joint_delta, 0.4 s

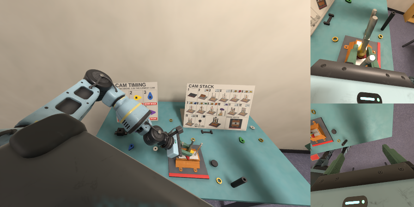R joints 128 57 -109 99 -74 93 15, 446 -344 316, 1 1 -100, 42 -91 -1, 109. L joints 98 32 -130 120 -13 -24 -83, 379 3 88, 34 -75 -57, -91 -41 0, 26. Torso joints 514. Base. Camera 92 39 598, 68 35 -65, 46 -89 0

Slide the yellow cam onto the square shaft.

R500500500499500500500500 L482500504487487502500495 B500500500
